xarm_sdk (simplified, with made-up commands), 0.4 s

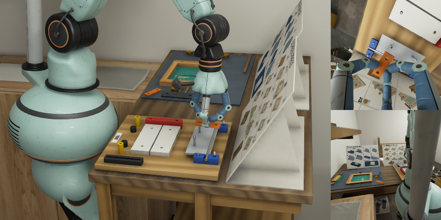R 184 -434 108, -6 -6 -100, 73 68 -8, 15, tips 0 -25 134, 11 7 130, -5 7 132. Base. Camera -561 -1524 766, 44 79 -42, 86 -50 -3
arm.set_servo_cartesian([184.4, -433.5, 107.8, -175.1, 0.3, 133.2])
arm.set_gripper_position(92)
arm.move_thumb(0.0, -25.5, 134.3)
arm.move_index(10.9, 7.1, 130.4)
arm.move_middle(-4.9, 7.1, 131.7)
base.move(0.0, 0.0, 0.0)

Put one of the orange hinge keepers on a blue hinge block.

arm.set_servo_cartesian([151.7, -470.9, 72.6, -173.9, 0.0, 136.5])
arm.set_gripper_position(4)
arm.move_thumb(0.0, -19.3, 130.9)
arm.move_index(10.8, 5.3, 129.9)
arm.move_middle(-3.4, 1.9, 129.7)
base.move(-0.1, 0.0, 0.0)
